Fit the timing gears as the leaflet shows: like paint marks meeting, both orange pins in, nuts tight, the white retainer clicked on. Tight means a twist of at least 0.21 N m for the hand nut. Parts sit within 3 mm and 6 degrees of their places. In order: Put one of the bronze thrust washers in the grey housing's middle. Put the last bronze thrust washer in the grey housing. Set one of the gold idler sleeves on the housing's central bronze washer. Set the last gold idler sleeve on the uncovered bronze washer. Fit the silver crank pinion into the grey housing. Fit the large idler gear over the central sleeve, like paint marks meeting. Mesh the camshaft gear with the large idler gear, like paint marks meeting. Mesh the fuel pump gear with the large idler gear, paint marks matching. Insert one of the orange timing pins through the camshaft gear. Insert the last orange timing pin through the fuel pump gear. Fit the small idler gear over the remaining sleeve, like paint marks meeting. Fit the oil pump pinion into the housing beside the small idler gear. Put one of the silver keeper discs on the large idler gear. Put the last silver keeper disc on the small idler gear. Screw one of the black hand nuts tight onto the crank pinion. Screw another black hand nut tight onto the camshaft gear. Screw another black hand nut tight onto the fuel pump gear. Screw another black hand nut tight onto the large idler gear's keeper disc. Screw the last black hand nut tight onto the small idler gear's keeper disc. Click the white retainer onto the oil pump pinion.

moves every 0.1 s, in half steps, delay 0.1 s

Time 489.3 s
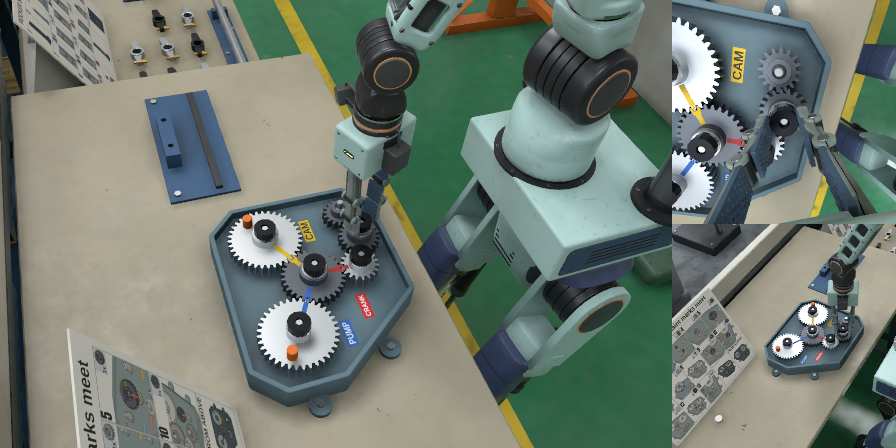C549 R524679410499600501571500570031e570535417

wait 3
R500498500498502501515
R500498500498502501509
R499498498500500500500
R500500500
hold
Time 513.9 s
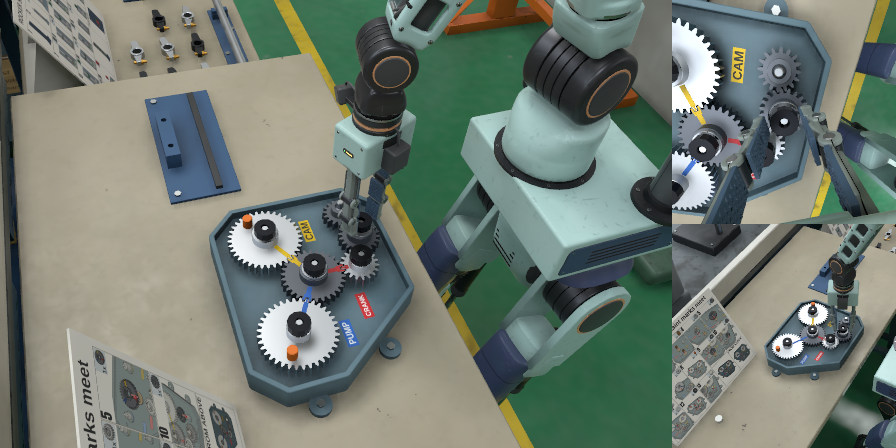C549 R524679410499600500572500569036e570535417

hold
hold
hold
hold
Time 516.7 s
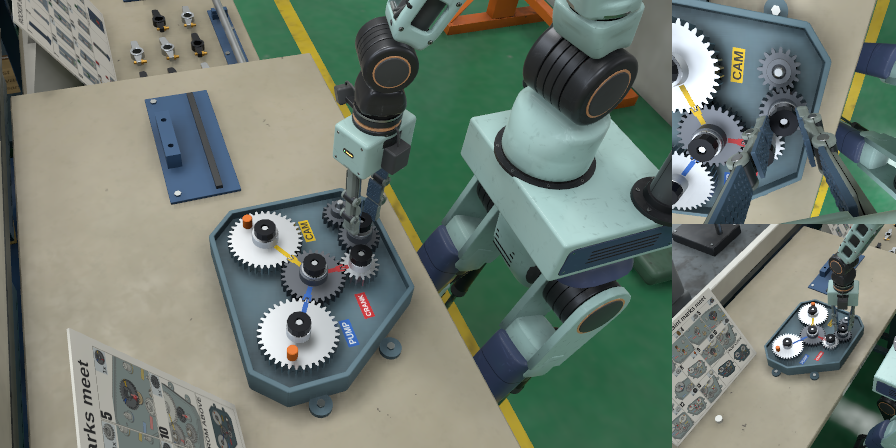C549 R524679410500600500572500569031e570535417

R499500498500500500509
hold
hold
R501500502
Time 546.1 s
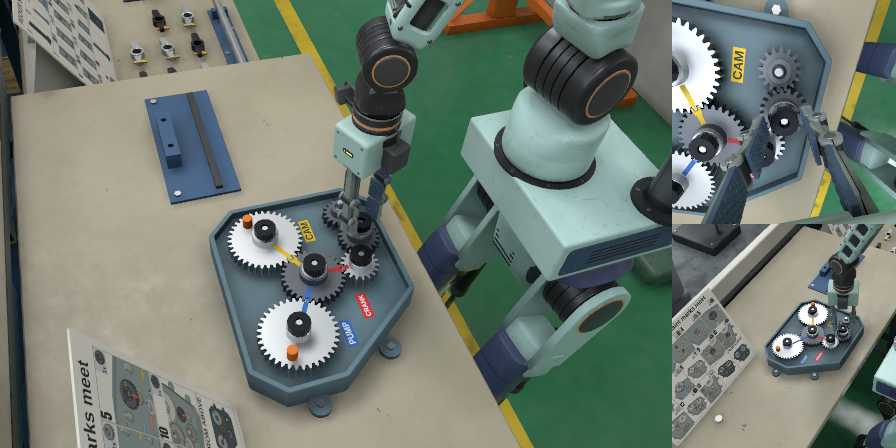C549 R524679410500600500572501570040e570535417

hold
hold
hold
hold
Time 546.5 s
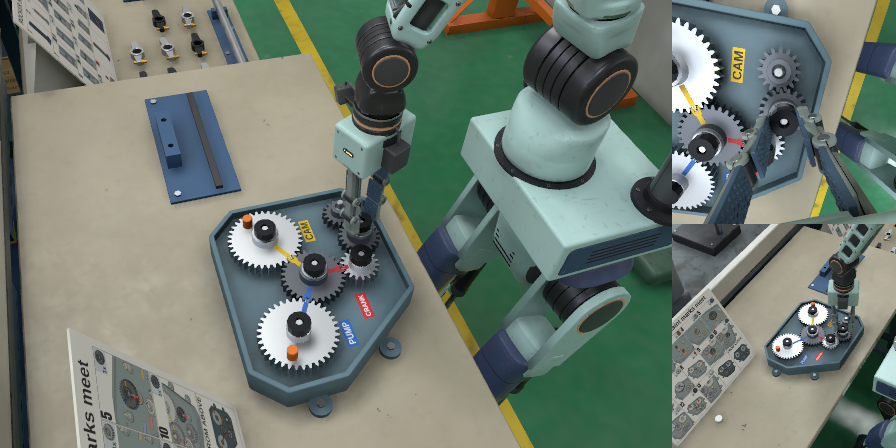C549 R524679410500600500572501570031e570535417

hold
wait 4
R499500498500500500514
R499500498500500500509
hold
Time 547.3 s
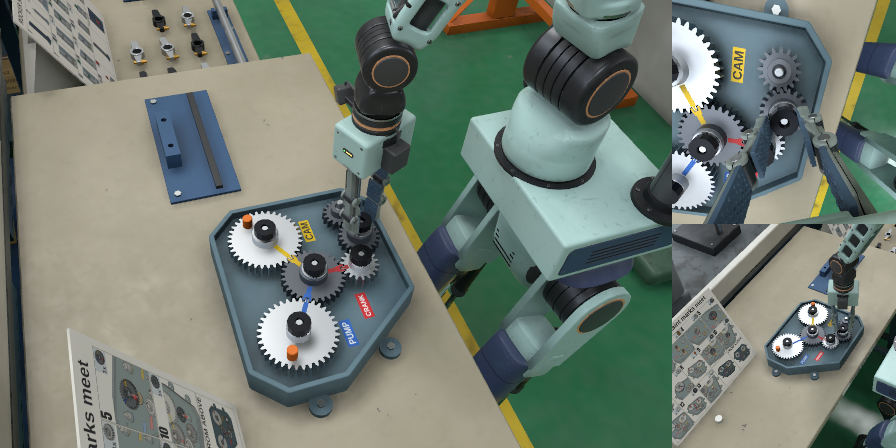C549 R523679410500600500572501570036e570535417

hold
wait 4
R501500502500500500478
hold
R500500500
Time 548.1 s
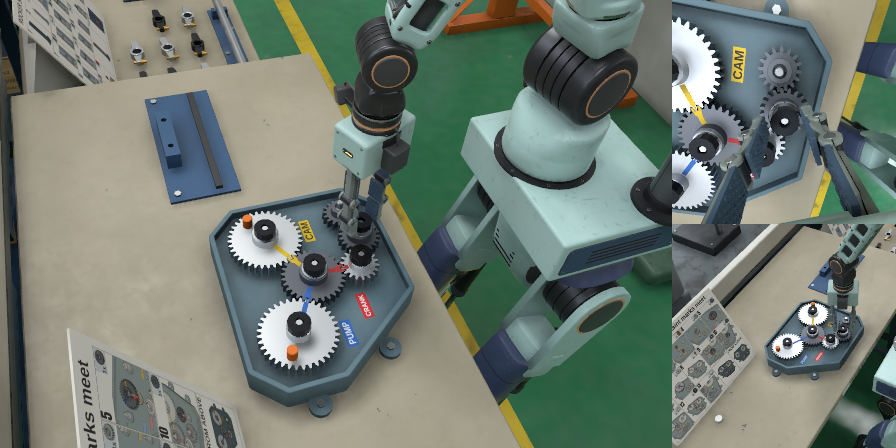C549 R524679410500600500572500570040e570535417

hold
hold
hold
hold
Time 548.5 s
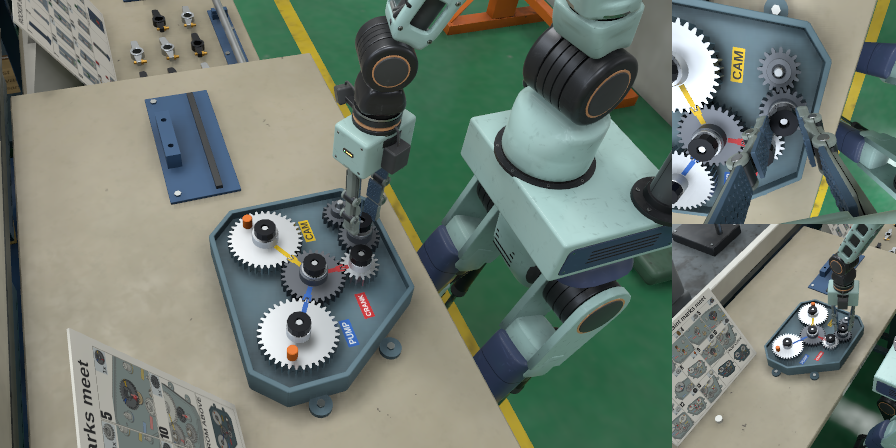C549 R524679410500600500572500570031e570535417

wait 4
R499500498500500500515
R499500498500500500509
hold
hold
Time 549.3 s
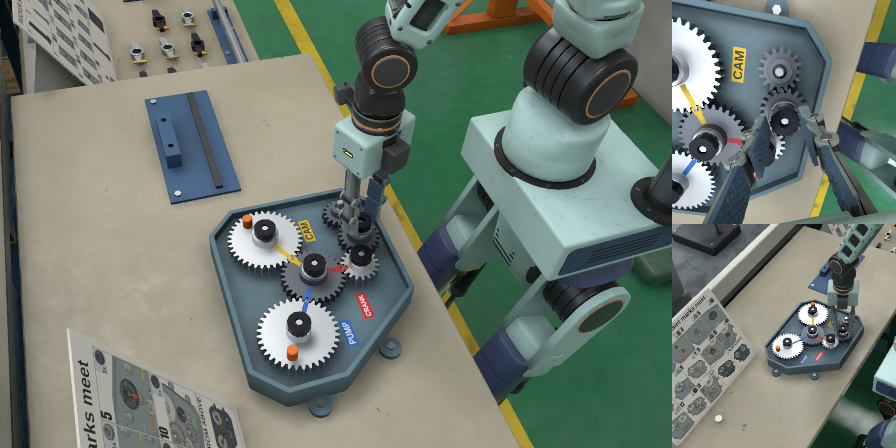C549 R523679410500600500572500570040e570535417

R501500502
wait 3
R500500500500500500478
hold
hold
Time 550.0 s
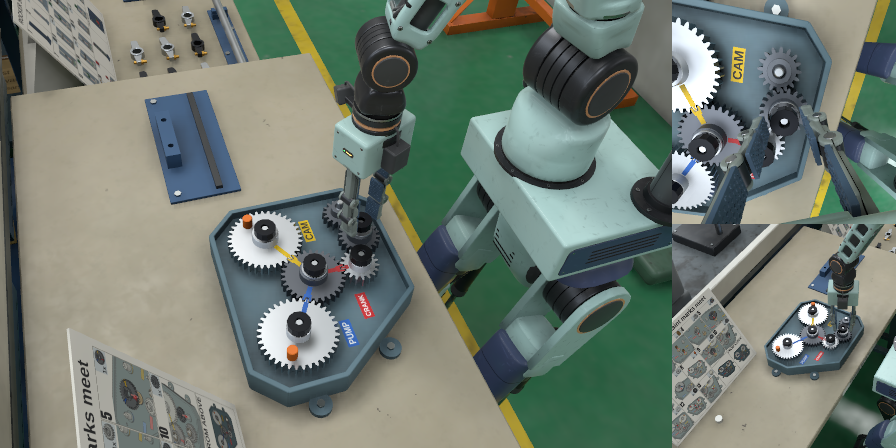C549 R524679410500600500572500570038e570535417

hold
hold
hold
hold
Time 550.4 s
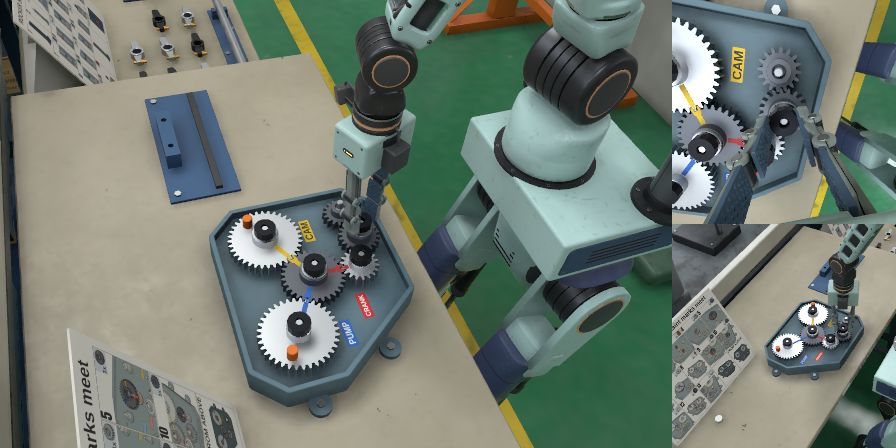C549 R524679410500600500572500570031e570535417

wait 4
R499500498500500500514
R499500498500500500509
hold
hold
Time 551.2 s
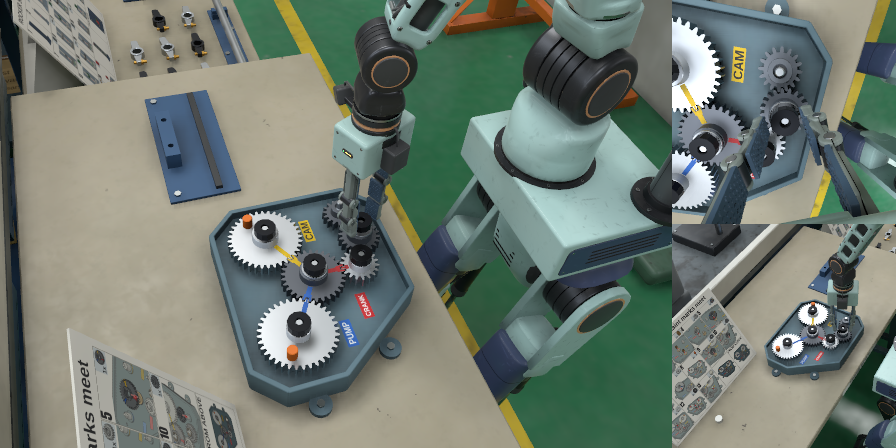C549 R523679410500600500572500570040e570535417

R501500502
hold
hold
hold
R500500500500500500478
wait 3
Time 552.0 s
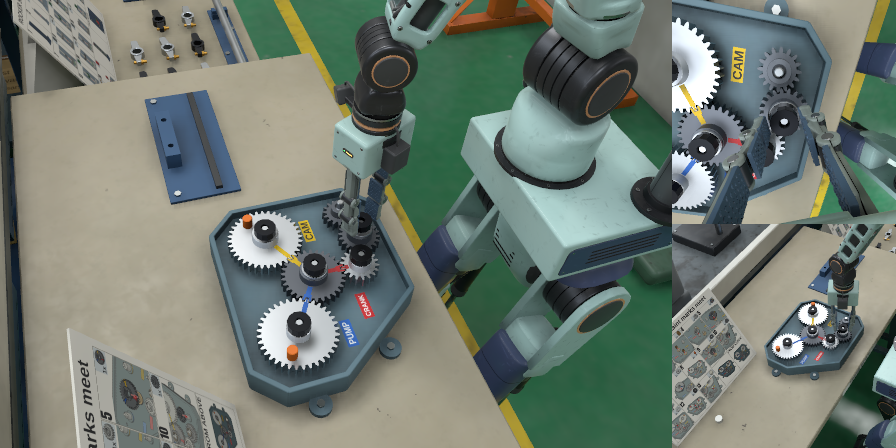C549 R524679410500600500572500570033e570535417

hold
hold
hold
hold
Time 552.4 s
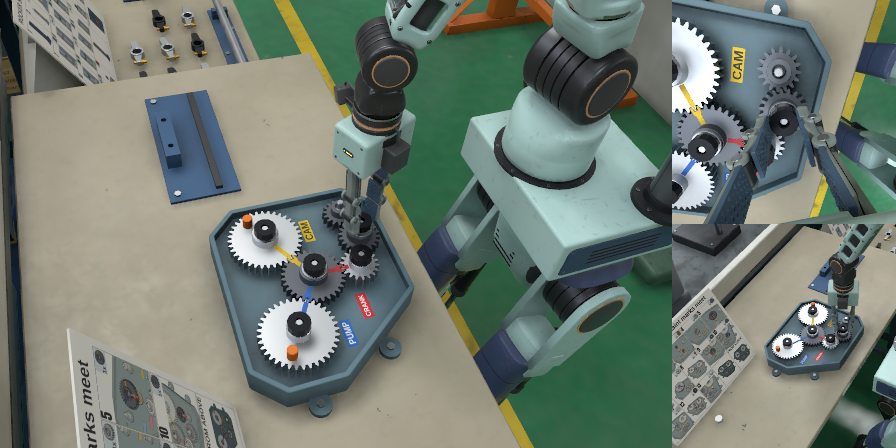C549 R524679410500600500572500570031e570535417

hold
hold
hold
R499500498500500500515
R499500498500500500509
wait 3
